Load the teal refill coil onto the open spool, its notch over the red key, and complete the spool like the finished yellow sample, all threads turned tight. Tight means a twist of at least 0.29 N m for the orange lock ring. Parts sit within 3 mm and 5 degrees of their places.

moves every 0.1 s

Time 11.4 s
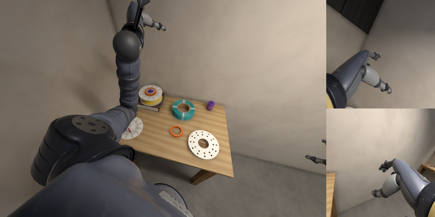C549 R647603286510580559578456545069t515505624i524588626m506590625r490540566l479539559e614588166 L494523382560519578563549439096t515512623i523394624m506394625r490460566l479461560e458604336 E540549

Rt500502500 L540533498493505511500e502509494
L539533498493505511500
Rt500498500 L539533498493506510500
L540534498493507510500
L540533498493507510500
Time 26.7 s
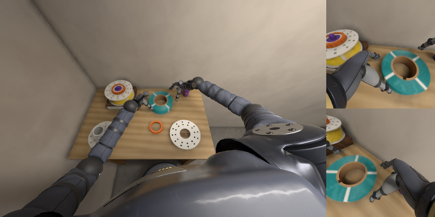C557 R521658383462591485468502595096t515488623i524606624m506606625r490540566l479539560e596600304 L475659363551583521544496410096t515512623i523394624m506394625r490460566l479461559e429621256 E480557

hold
hold
R497507499 L498506501
R494514500 L498513501500500499500
R494522499 L499521501
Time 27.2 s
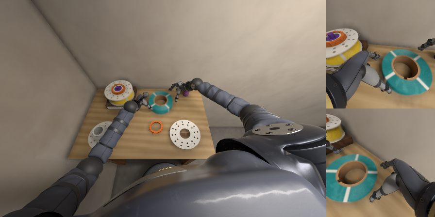C557 R520661383462591485469502595096t515488623i524606624m506606625r490540566l479539560e595602305 L474661364551583521544496410096t515512623i523394624m506394625r490460566l479461559e429622256 E480557

R497525500 L500525501
R497524498 L502524501
R496519498 L505518501
R493510497 L507510502
R491503496 L509503504501499500500
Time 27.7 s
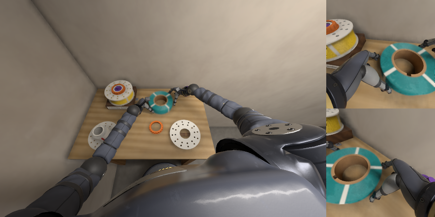C557 R518671382462591485469503595096t515488623i524606624m506606625r490540566l479539560e590606304 L476671365552583521544496410096t515512623i523394624m506394625r490460566l479461559e433622257 E480557

R489500495 L510500505
R489500495 L510500504
R489500495 L511499504i501501500e504496508
R488500495 L512499504t503498501i503502501e502495509
R488500495t505501501i503497501 L510499503t506496502i503504502
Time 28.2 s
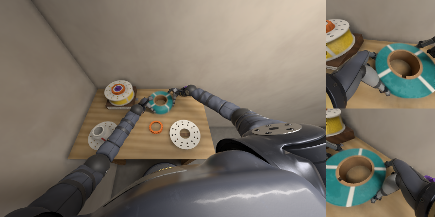C557 R514671381462592486470502595096t510487622i520608623m506606625r490540566l479539560e588607304 L479672366551583522545496411096t509516621i520390622m506394625r490460566l479461559e435621260 E480557

R490498495t507501501 L508496502t508495503i504506503
R491486495t509502501i504496502 L508484502t510493503i504508503e495497505
R491471496t511502501i505495502 L508469502t512492504i504509504
R490458497500499501500t512503502e510487506 L507455501t514491504i505509503
R486455493500498501500t511503502i506494502 L503452496501500499500t515489505
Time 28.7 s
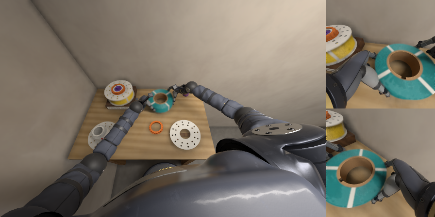C558 R514662380463592485470503595096t509486622i519608623m506606625r490540566l479539560e592604303 L479663366550584522546496411096t508517620i520391623m506394625r490460566l479461559e432620259 E480557

R476462488500496501500t511504502i507494502 L494459490501498499500t516488505i505510504
R465472483500494501500t515504502i507493503 L483469483501496499500t517487505i506511504
R453480477500492501500t516504502i507493503 L473478476501495499500t518487505i506512504
R445484473500491501500t517504502i508491503 L467482471501493499500t519486505i506514505e475506471
R441488470500490501500t517505502i508490503 L465485468501492499500t519485505i507514505e480508466
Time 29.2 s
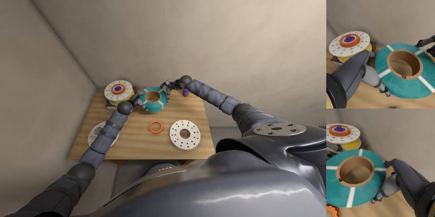C558 R499650373465592482461503592096t511485622i522609623m506606625r490540566l479539560e588604307 L465651356548584526553496415096t511517621i522390622m506394625r490460566l479461559e421622249 E480557

R441490469500490501500t518506502i508490503 L464487468501492499500t519484505i507515505
R441491468500490501500t517507502i508489503 L466489468501492499500t520483505i506516505
R441491468499490502500t516507503 L466489469502492499500t519482505i506517505
R441491467499490502500t515508503 L466490469502492498500t520480505i506517505
R441492466500490502500t515509503i507488503 L466491469501492498500t520479505i506518505
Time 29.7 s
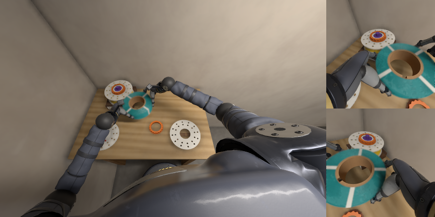C558 R473647361468592476447503585096t512486622i524608623m506606625r490540566l479539560e572608311 L442648338543584534566496425096t513517621i523390623m506394625r490460566l479461559e410624228 E480557

R441492465500490501500i506487504 L467491469501492499500t520478505i505519505e482493466
R442492464500490501500t516509503i506485504 L468490469501492499500t520478505i505520506e482491466
R442491463499490502500t516510503i506483505 L468490469502492499500t520477505i505521506e483489465
R443493462499490502500i506482505 L468490469502492499500t520476505i505522506e485487464
R443492462500490502500 L468490470502492499500i504523506e486484465
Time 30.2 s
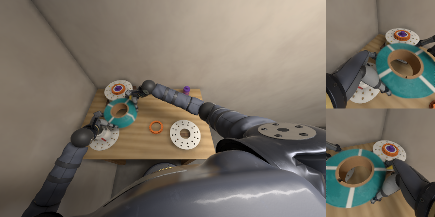C558 R448645348472592471434503575096t512485622i524608623m506606625r490540566l479539560e552609313 L421646320537584540577496436096t514517621i524390623m506394625r490460566l479461559e399618208 E480557

R443492461500490501500t516512504 L468491470502492499500t521474505e487482466
R443493460499490501500t516513504 L468492470502492499500t521473506i504523506e488480466
R444494460499490502500t516514504 L468493470502492499500t521472506e490479467
R446498461499490502500 L469496472502492499500t521471506i505523506e493479469
R450501462500491502500t517515504e458488495 L472500475501493500500t521470506
